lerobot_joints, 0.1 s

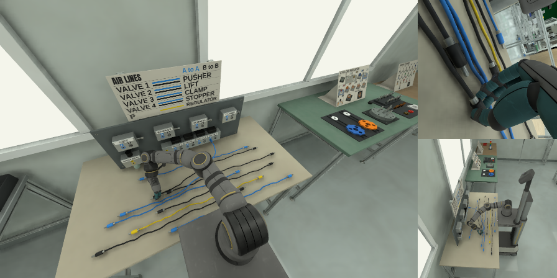R joints 3 96 74 56 -45 95 -146, 399 266 14, -13 31 -94, -99 -14 9, 9, tips 12 27 104, 20 49 106, 6 48 105. Torso joints 586. Base. Camera 14 127 760, 64 -28 -72, -40 -92 0
{"j1.pos": 3.1, "j2.pos": 95.8, "j3.pos": 73.6, "j4.pos": 55.6, "j5.pos": -44.6, "j6.pos": 94.9, "j7.pos": -145.6, "grip.pos": 11, "thumb_x.pos": 12.3, "thumb_y.pos": 27.4, "thumb_z.pos": 104.2, "index_x.pos": 19.5, "index_y.pos": 49.2, "index_z.pos": 105.5, "middle_x.pos": 5.9, "middle_y.pos": 48.4, "middle_z.pos": 105.0, "t1.pos": 586.3, "forward.pos": 0.0, "left.pos": 0.0, "turn_left.pos": 0.0}

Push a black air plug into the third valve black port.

{"j1.pos": 3.9, "j2.pos": 94.7, "j3.pos": 74.0, "j4.pos": 56.9, "j5.pos": -44.1, "j6.pos": 95.2, "j7.pos": -144.8, "grip.pos": 0, "thumb_x.pos": 14.5, "thumb_y.pos": 46.9, "thumb_z.pos": 97.2, "index_x.pos": 17.9, "index_y.pos": 39.4, "index_z.pos": 101.8, "middle_x.pos": 4.8, "middle_y.pos": 38.3, "middle_z.pos": 101.0, "t1.pos": 586.2, "forward.pos": 0.0, "left.pos": 0.1, "turn_left.pos": 0.0}
